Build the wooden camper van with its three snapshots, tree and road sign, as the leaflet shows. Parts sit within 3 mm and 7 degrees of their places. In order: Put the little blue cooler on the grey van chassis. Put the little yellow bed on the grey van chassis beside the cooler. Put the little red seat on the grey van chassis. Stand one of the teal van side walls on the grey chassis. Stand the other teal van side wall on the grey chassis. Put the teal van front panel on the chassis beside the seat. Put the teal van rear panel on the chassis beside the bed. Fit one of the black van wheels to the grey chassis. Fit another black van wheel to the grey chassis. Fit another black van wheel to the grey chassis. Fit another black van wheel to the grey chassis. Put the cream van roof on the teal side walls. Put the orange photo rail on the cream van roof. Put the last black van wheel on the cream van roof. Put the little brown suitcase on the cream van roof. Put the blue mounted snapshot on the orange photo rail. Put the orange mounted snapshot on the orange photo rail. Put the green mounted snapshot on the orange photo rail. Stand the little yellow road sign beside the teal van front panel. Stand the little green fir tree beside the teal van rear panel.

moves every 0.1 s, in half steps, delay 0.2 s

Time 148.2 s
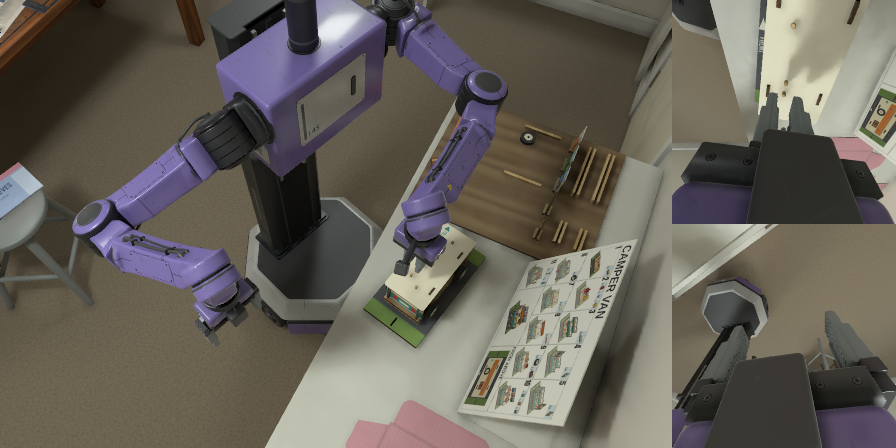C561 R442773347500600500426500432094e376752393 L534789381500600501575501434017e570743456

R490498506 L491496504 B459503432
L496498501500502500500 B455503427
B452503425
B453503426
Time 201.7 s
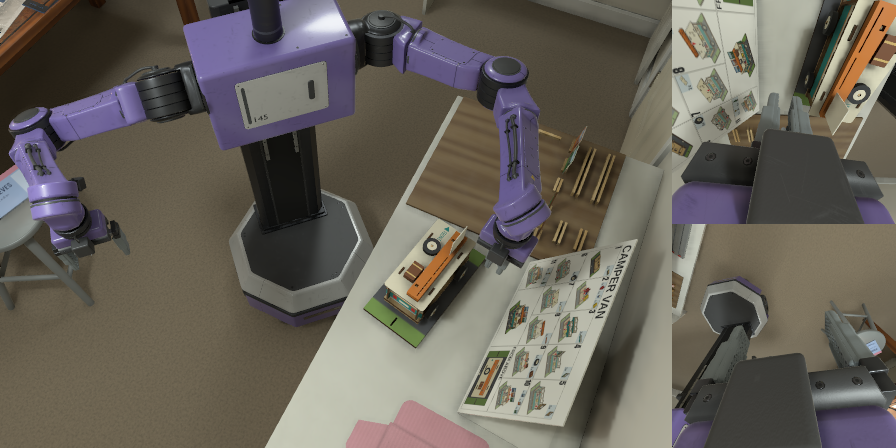C561 R377773376500600500405500469094e337752441 L579775369500600500420500560015e584733452

B539501510
B525500506
B511500500
B502500486
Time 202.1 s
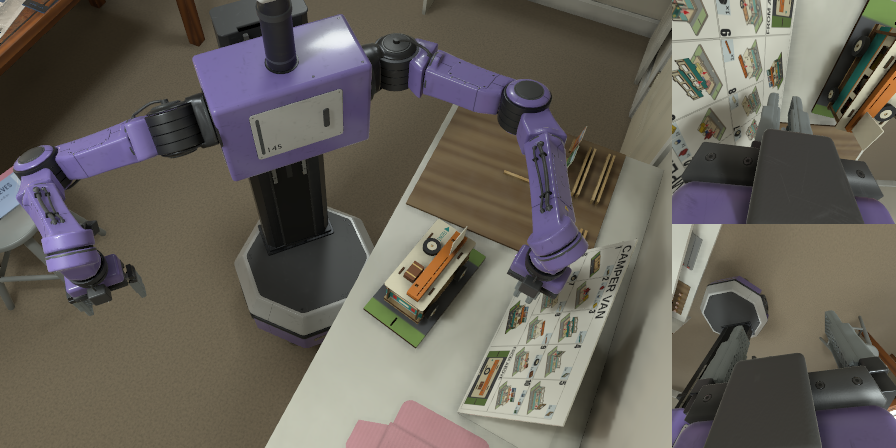C561 R387773356500600501406500465094e344752421 L589776356500600500418500557015e591733440

B499500470
L496498501 B499500456
R497502497 B500500456
B500500468
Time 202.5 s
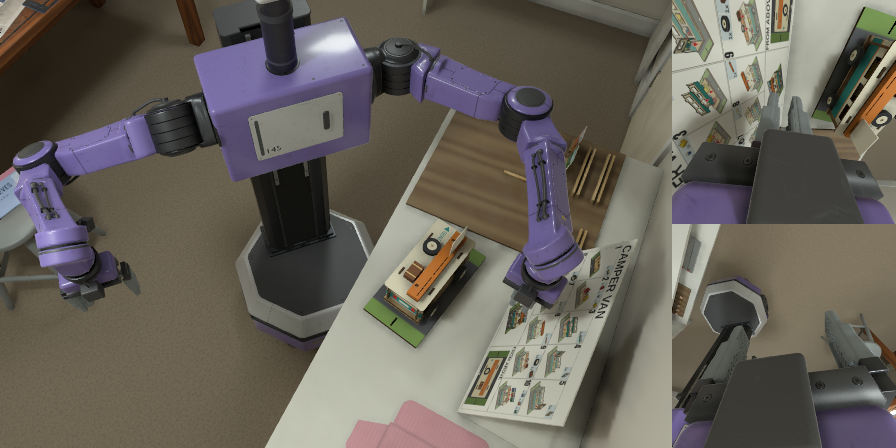C561 R379772363500600500404500472094e341752429 L580775349500600500422501563015e589733431

hold
R504498501 L505500503500500502500
hold
L504500501
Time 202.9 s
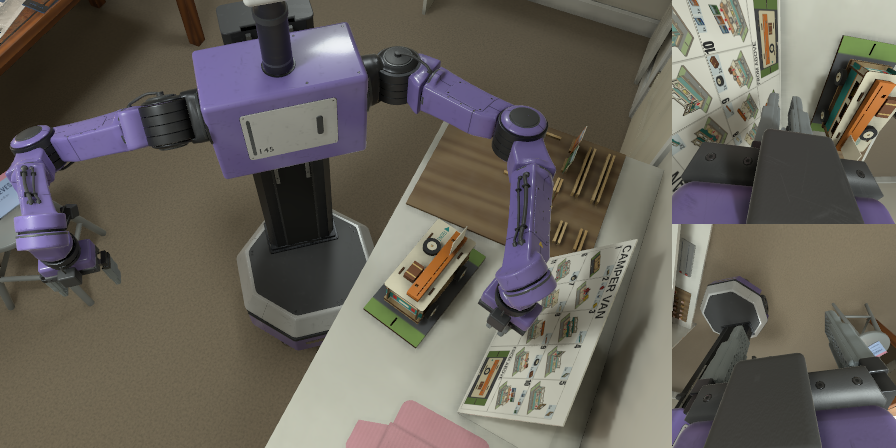C561 R372773368500600500403500478094e339752437 L572775342501600500426500567015e586733424

hold
hold
hold
R501498502
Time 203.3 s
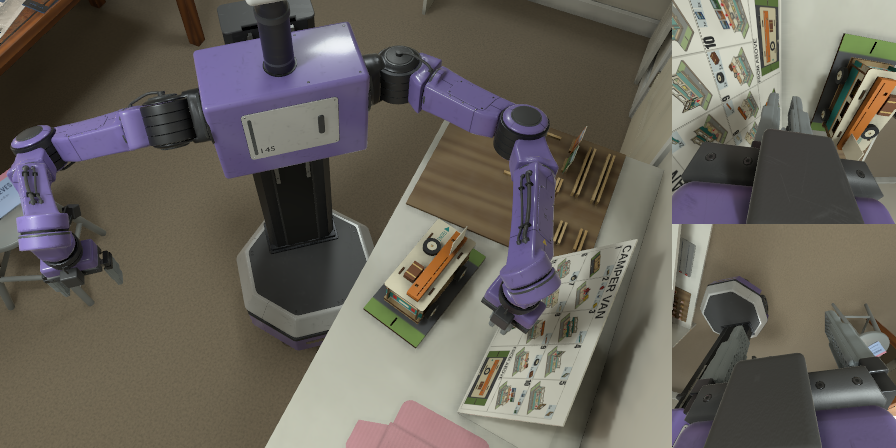C561 R372773367500600500403500477094e339752436 L573775342500600500426500567015e586733425

hold
hold
hold
L505502512500500500508
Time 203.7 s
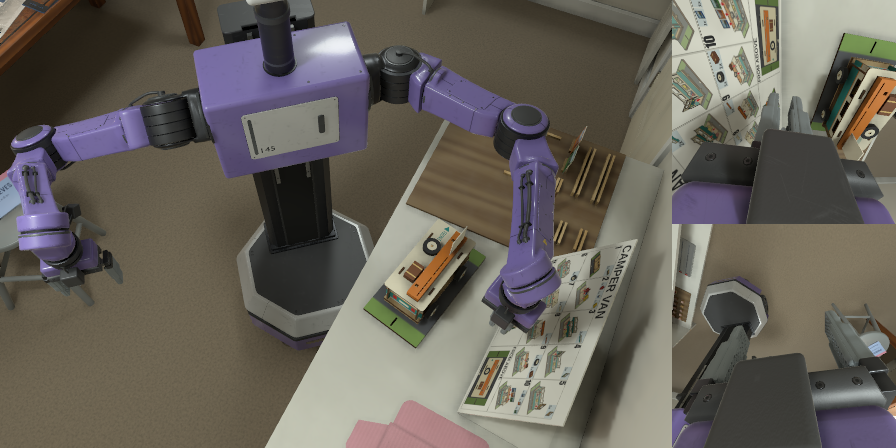C561 R372773368500600500403500477094e339752436 L573775342500600500426500567015e586733425

L513504524
L528508548500498500500
L540510572501496502500
L553514595501494502500
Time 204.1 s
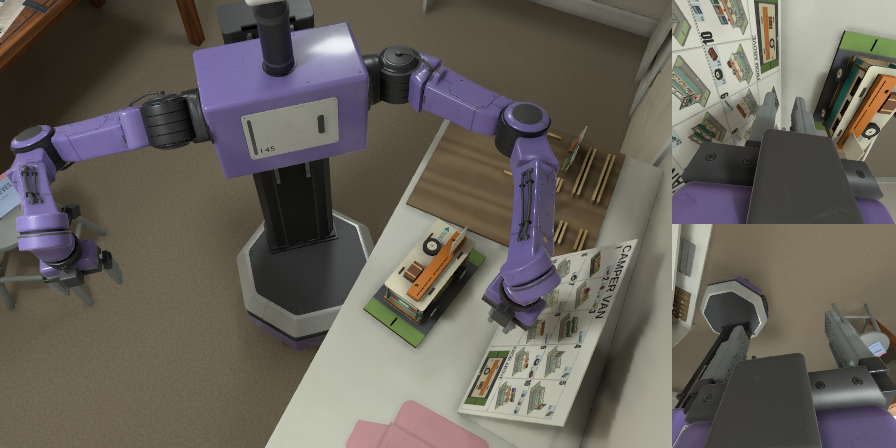C561 R372773368500600500403500477094e339752437 L574776345500600500426500567023e588733427

L561516614501494502500
L567520623503494503500e555516622
L568520628503494503500e546516624
L570522628503494503500e537518628
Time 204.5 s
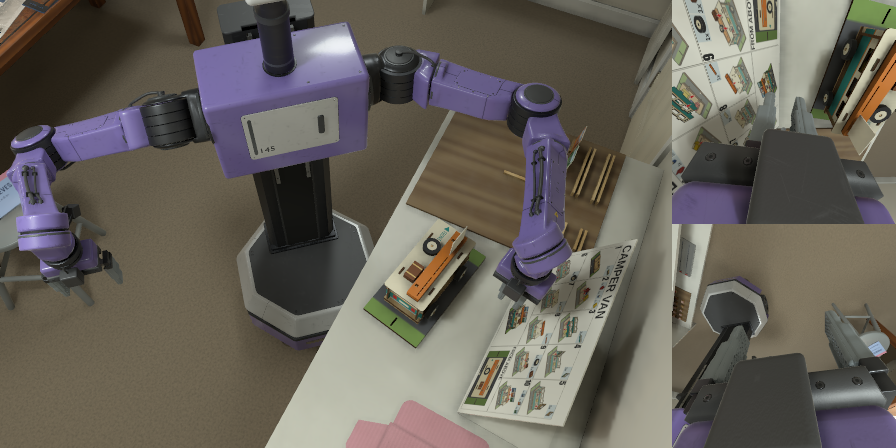C561 R372773368500600500403500477094e339752437 L583778361499600500424499564023e597734444

L570520628503494503500e526514630
L569520630503494503500
L569520630503494503500
L569520630503494503500
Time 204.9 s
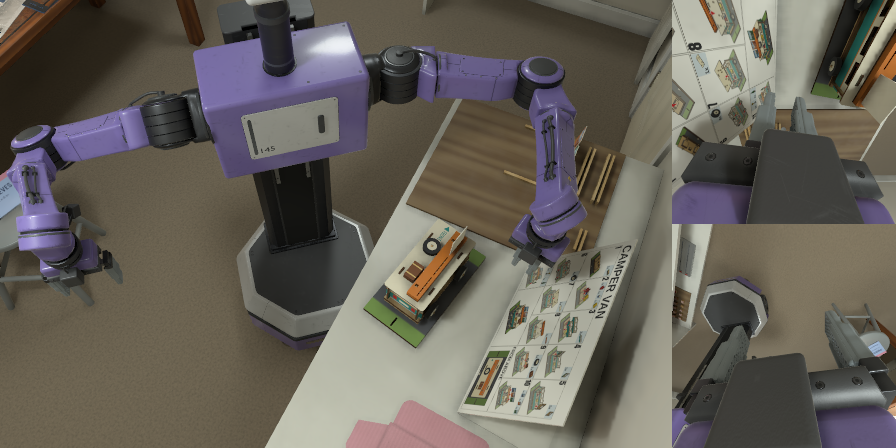C561 R372773368500600500403500477094e339752437 L594782381497600500421498562023e602737464

L570520628503494503500
L570520628503494503500
L570520628503494503500
L569522630503494503500
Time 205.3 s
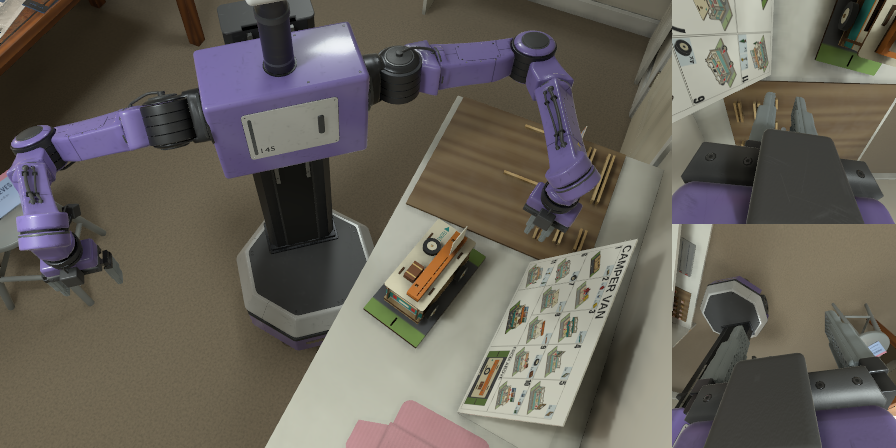C561 R372773368500600500403500477094e339752436 L605785401496600501420496559023e601738484

L569522630503494503500e465504603
L569520630503494503500e460500595
L570520628503494503500
L570520628504494501500
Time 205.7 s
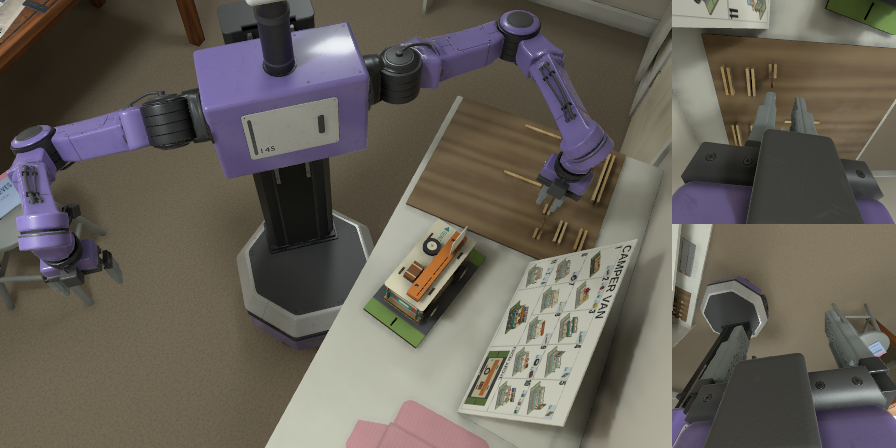C561 R372773368500600500403500477094e339752436 L615788422494600502418494557023e596740501

L570520628504494501500
L570520628504494501500
L568520628503494503500
L568520628503492503500
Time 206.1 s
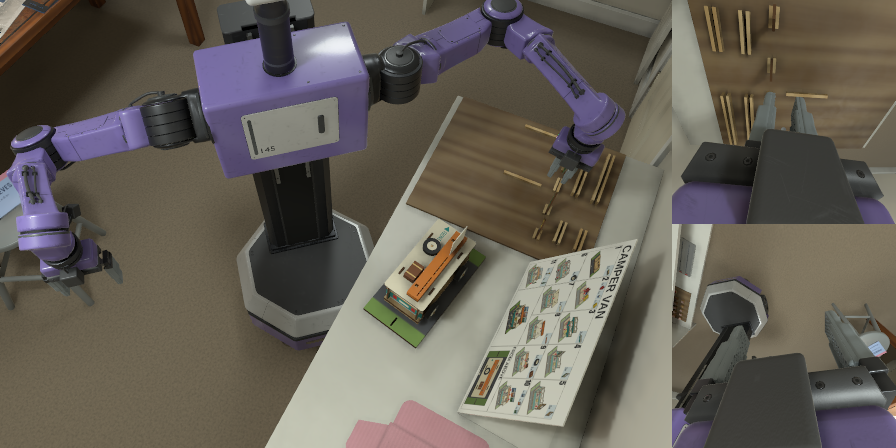C561 R372773368500600500403500477094e339752436 L626791442493600503416492554023e589741513

L568520628
L568520628502494500500
L568520628502494500500e475520525
L565522621504494501500e484522515
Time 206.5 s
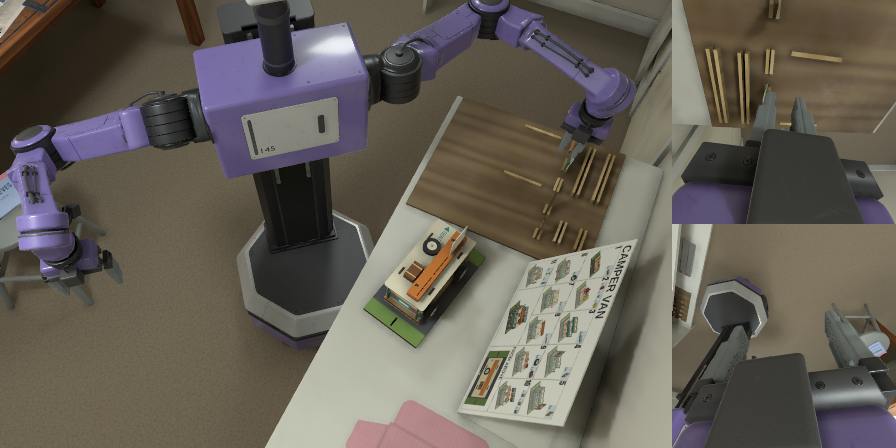C561 R372773368500600500403500477094e339752437 L637794462491600504414490551023e583742520

L558526609504494501500
L547532586
L534534564502496500500
L522530538
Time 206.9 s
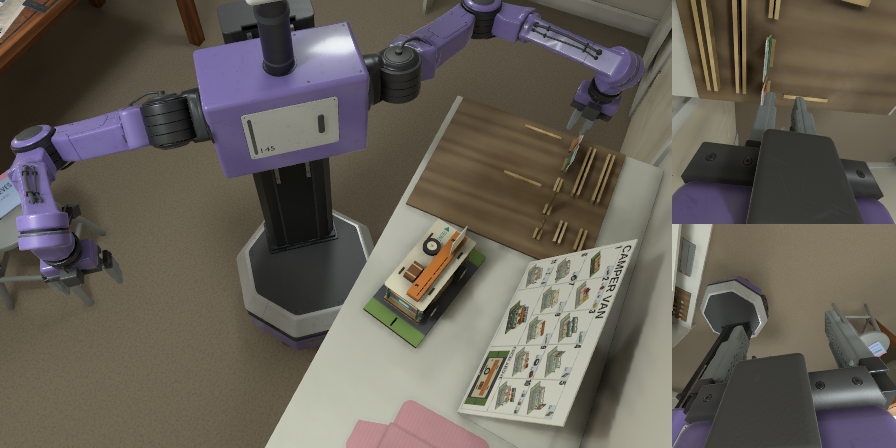C561 R372773368500600500403500477094e339752437 L647798480490599505413489548023e581746522

L510524519
hold
hold
L500502500
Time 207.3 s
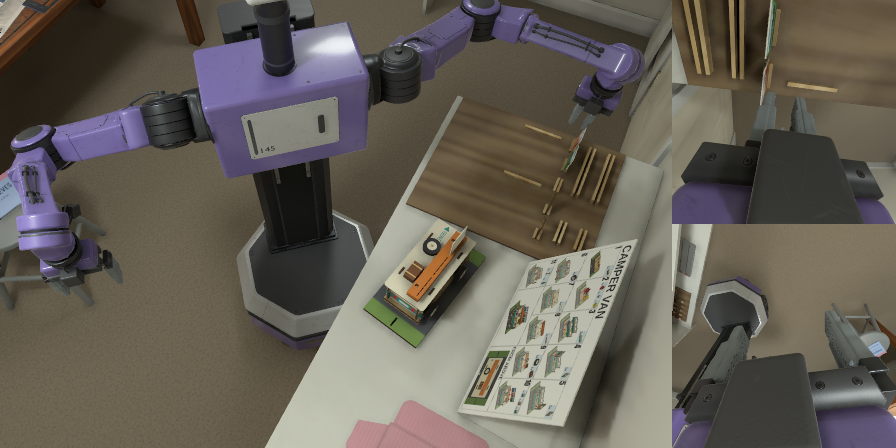C561 R372773368500600500403500477094e339752437 L649803485490599505412488547023e581747522

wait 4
L500500498
hold
hold
L505502495
L512504493
L521512489500502500500
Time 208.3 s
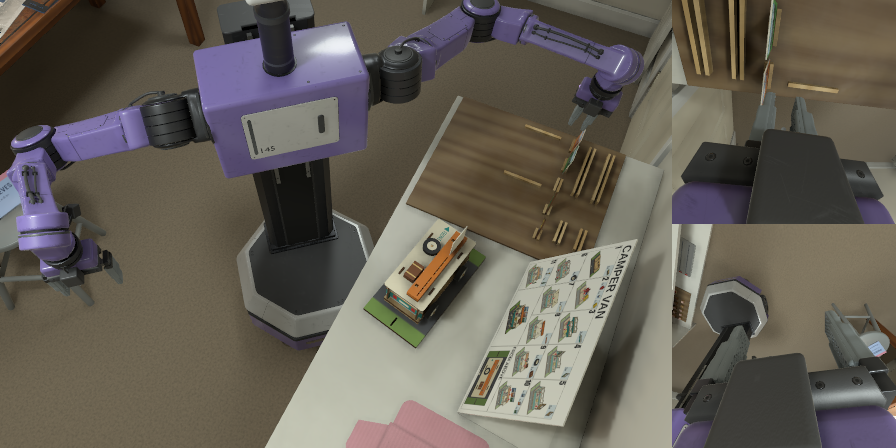C561 R372773368500600500403500477094e339752437 L649803485490599506412489547023e581748522

L528518486
L528530486
L524538487
L514542493
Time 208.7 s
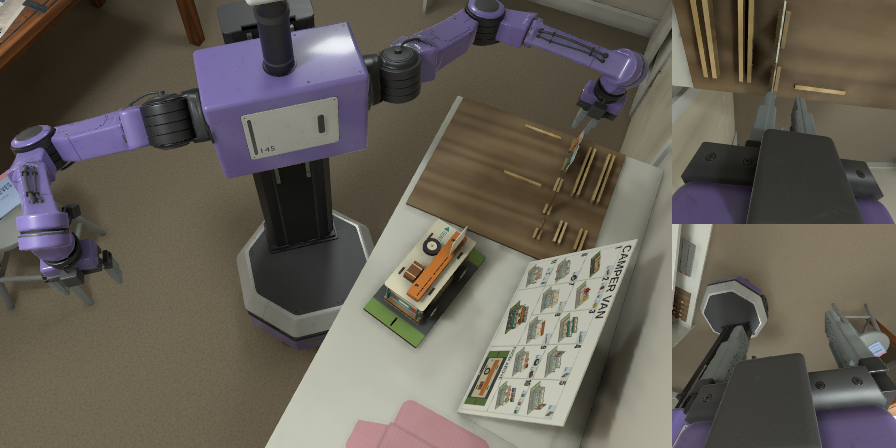C561 R372773368500600500403500477094e339752437 L653805483490599506413488548023e584748518

L507540498
L500532500e499516498
L498524501
hold
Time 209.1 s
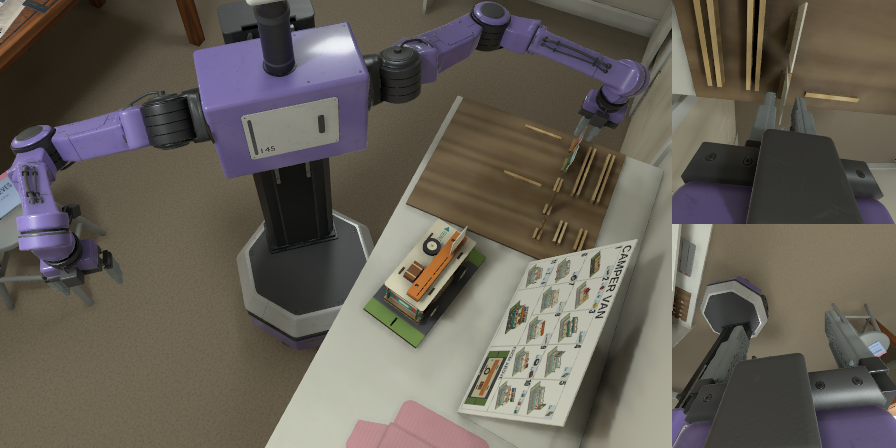C561 R372773368500600500403500477094e339752437 L655812482490599506413488548023e586750516

hold
L500502500
hold
L500500500500500500478
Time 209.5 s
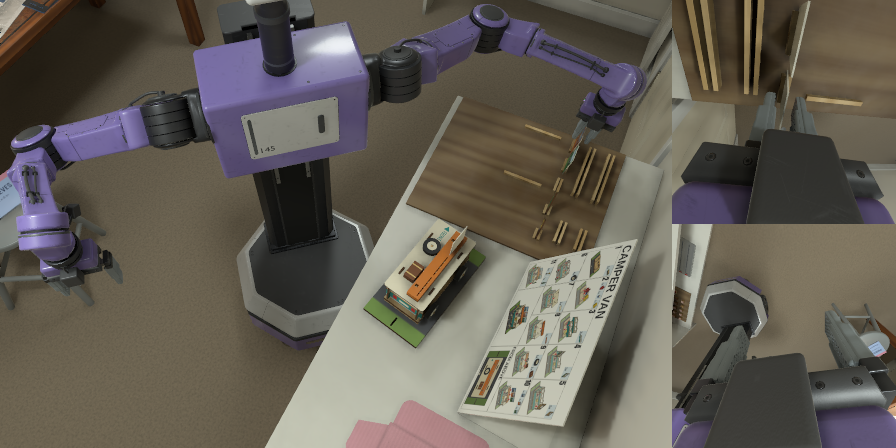C561 R372773368500600500403500477094e339752437 L655814482490599506413489548023e585751516

hold
hold
hold
hold
hold
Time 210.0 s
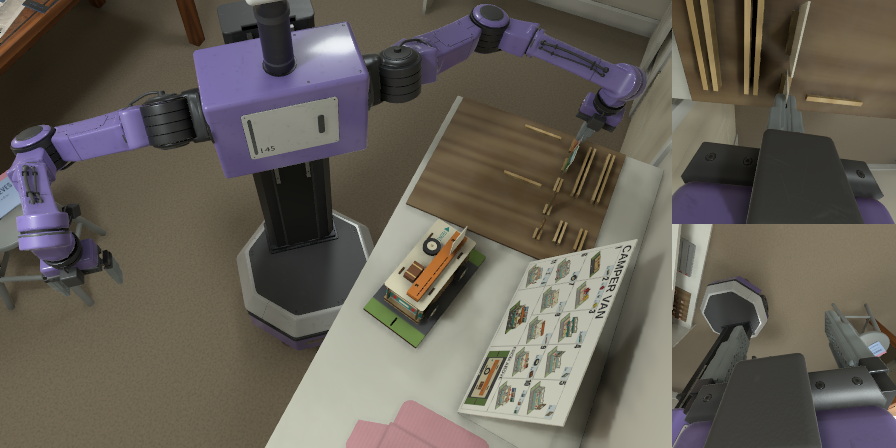C561 R372773368500600500403500477094e339752437 L655814482490599506413488548000e585751516

L502496500
L502490499
L502476499
L503458497
L502438492
L497420489498500500500
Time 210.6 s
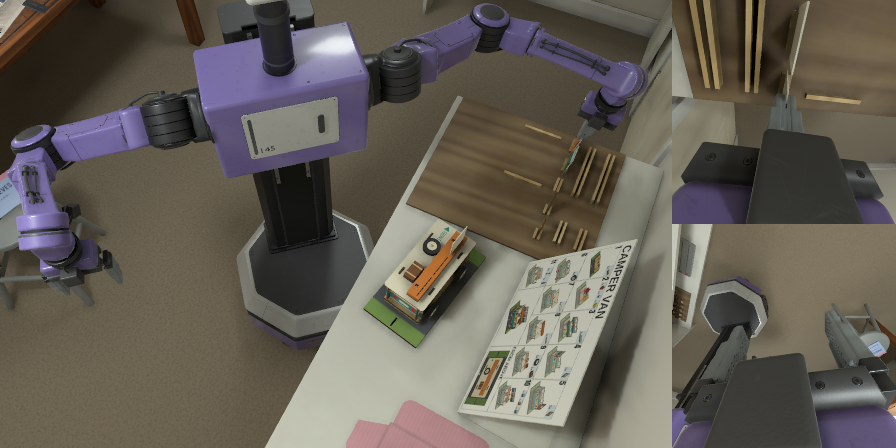C561 R372773368500600500403500477094e339752437 L655811482490599506413488548000e586750516

L481408477498502500500
L463406464496502499500
L441414447496504499500e485478521
L422428432497504497500
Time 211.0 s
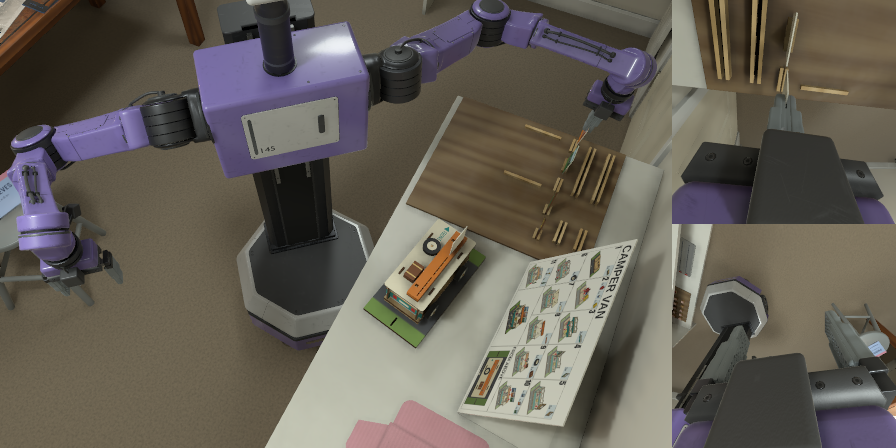C561 R372773368500600500403500477094e339752437 L653797479491599505413490548000e585745518

L407442418495506497500
L398452410495506497500
L394458404494506499500
L392460404494506499500
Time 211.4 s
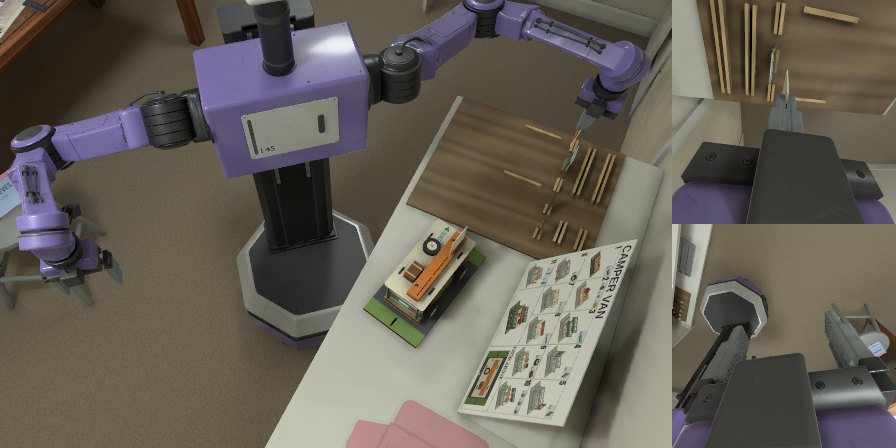C561 R372773368500600500403500477094e339752437 L640787467494600502414493551000e582742521

L390462403494506499500
L390462403493506496500
L390462401492506498500
L390462401492506498500e523488475
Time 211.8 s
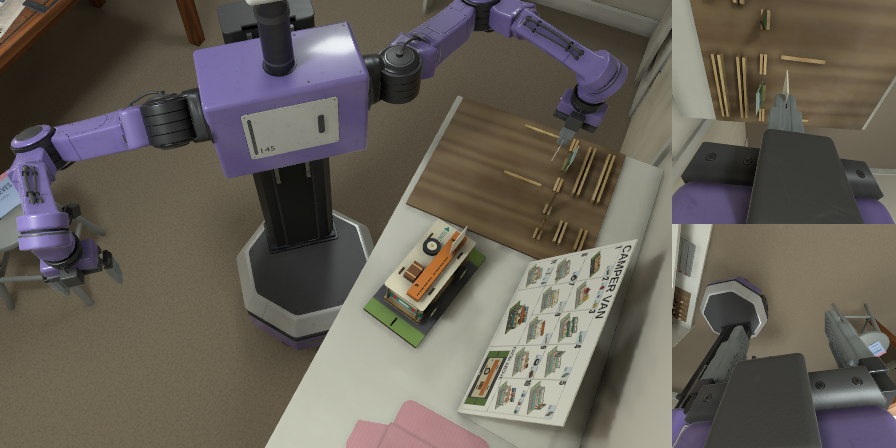C561 R372773368500600500403500477094e339752437 L624780452496600500416497554000e581738522

L393462400492506498500
L393462400493506496500
L393462400
L390464401495506497500
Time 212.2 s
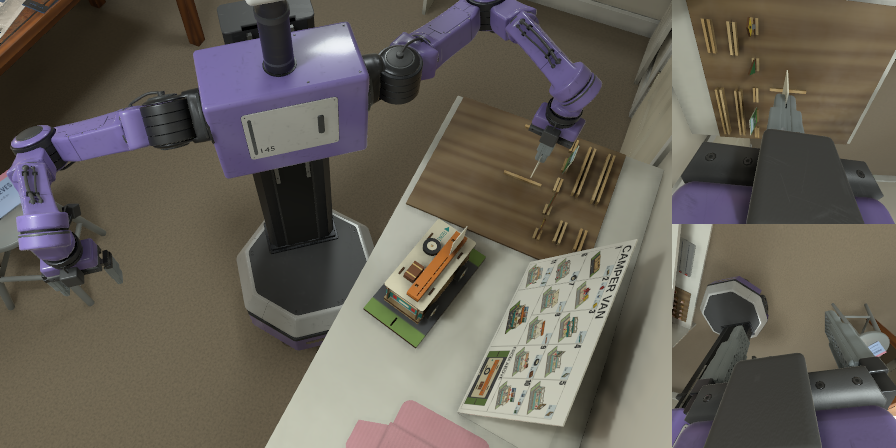C561 R372773368500600500403500477094e339752436 L607774436498600496417501556000e585736518

L390464401495506497500
L390464401493506496500
L392464402493506496500
L389466405
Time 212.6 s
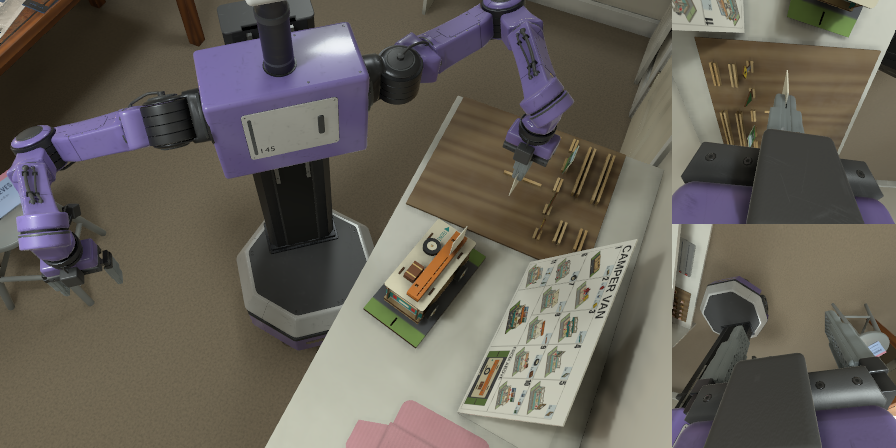C561 R372773368500600500403500477094e339752436 L592769423501600494419504559000e591734509

L386474409495506497500
L382482412493506496500
L381498415493506496500
L381514422493506496500
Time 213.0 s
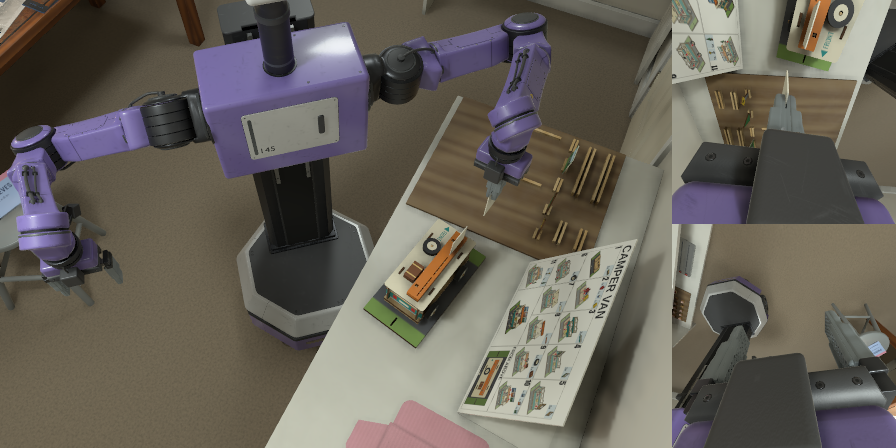C561 R372773368500600500403500477094e339752436 L573764406503600491421508561000e601735485

L387534429495504497500
L398554436495504497500
L419566445495504497500
L445572456e488536438
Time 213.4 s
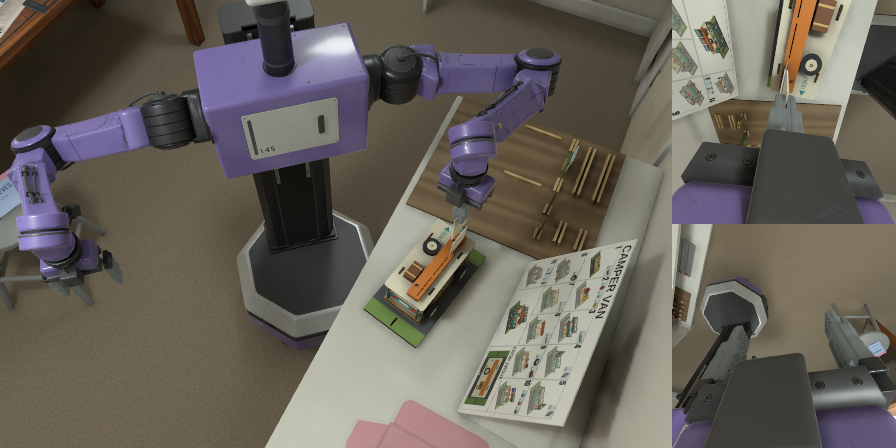C561 R372773368500600500403500477094e339752436 L557767395505599488423511563000e603738467

L474566465
L497554470
L511540478
L514526483
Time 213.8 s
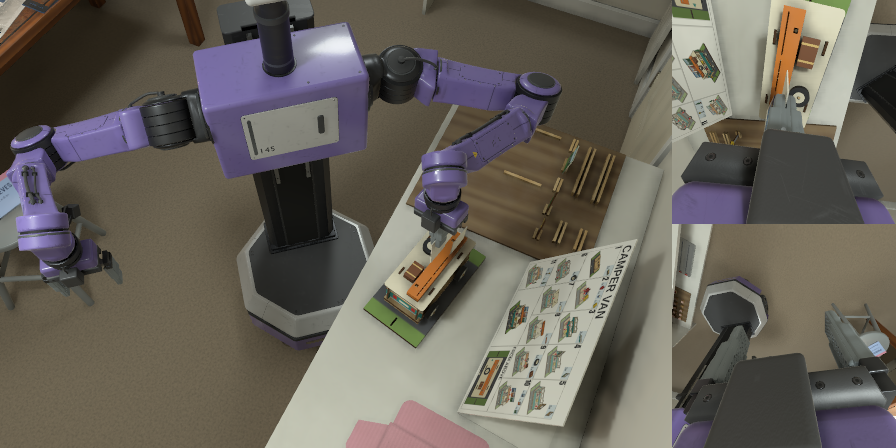C561 R372773368500600500403500477094e339752436 L548778387506599486424514563000e601744454

L513516491
hold
hold
hold
